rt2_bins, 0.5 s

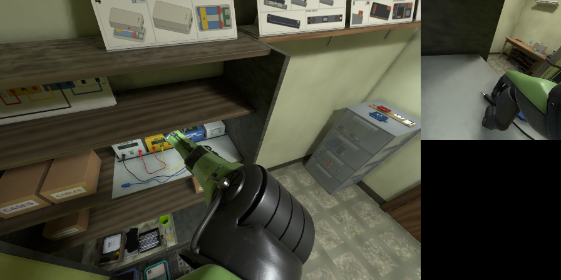R 392 -535 948, -3 -26 -96, -100 9 0, 14, tips 17 27 106, 18 68 108, 7 44 74, -10 40 66. Base. Head -63 45. Camera 87 -72 1649, 33 -63 -71, -89 -46 0

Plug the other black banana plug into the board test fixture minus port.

0 128 128 128 128 128 128 244 128 130 128 129 122 128 128 128 128 128 128 128 128 128 128 128 128
